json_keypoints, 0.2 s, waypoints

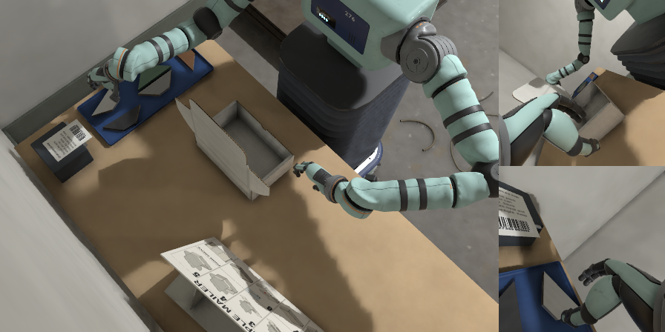R 601 -390 877, 1 -3 -100, 39 -92 3, 54, tips 13 6 105, 18 73 105, 4 73 105. L 394 217 953, 2 -25 -97, -8 96 -26, 40, tips 12 -13 105, 17 -66 105, 3 -65 105. Base. Camera 853 487 2194, -28 -29 -92, -74 67 1
{"right": {"points": [599.9, -387.1, 997.3, 587.0, -356.3, 876.2, 615.9, -424.6, 878.5], "thumb": [12.6, 6.1, 104.5], "index": [17.9, 72.7, 105.4], "middle": [3.8, 73.0, 105.2]}, "left": {"points": [391.0, 248.0, 1069.2, 391.3, 246.1, 945.6, 395.9, 188.7, 960.8], "thumb": [12.4, -13.2, 104.6], "index": [17.5, -65.6, 105.0], "middle": [3.4, -65.3, 105.3]}, "base": [0.0, 0.0, 0.000]}

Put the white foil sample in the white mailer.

{"right": {"points": [602.8, -386.9, 937.3, 589.7, -356.1, 816.2, 618.8, -424.6, 818.5], "thumb": [12.7, 5.9, 104.5], "index": [17.8, 73.5, 105.4], "middle": [3.0, 73.1, 105.7]}, "left": {"points": [390.2, 246.8, 1068.9, 391.1, 245.8, 945.2, 395.8, 187.8, 960.4], "thumb": [11.5, -13.5, 104.3], "index": [17.5, -65.5, 105.0], "middle": [3.4, -66.8, 105.1]}, "base": [0.8, 0.0, -0.001]}
